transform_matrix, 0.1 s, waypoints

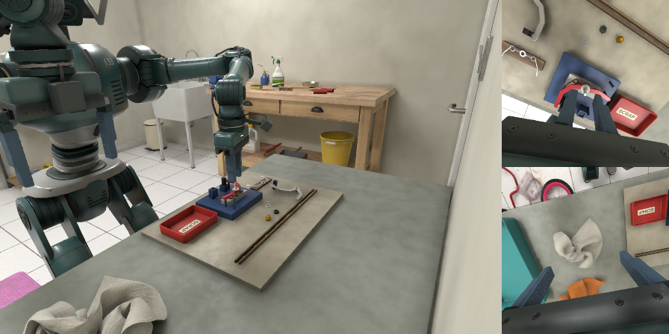R 476 -250 266, 0 0 -100, 0 100 0, 110. L 473 132 104, 0 0 -100, 25 -97 0, 26. Base. Camera 922 -444 413, -53 77 -37, 83 56 -3
right matrix: -1.000 0.000 0.000 0.476 0.000 1.000 0.000 -0.250 0.000 0.000 -1.000 0.266; gripper: 0.110
left matrix: 0.969 0.249 -0.005 0.473 0.249 -0.969 0.003 0.132 -0.004 -0.004 -1.000 0.104; gripper: 0.026
base: 0.000 0.000 0.000

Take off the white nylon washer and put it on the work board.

left matrix: 0.968 0.251 -0.008 0.474 0.251 -0.968 0.001 0.133 -0.007 -0.003 -1.000 0.073
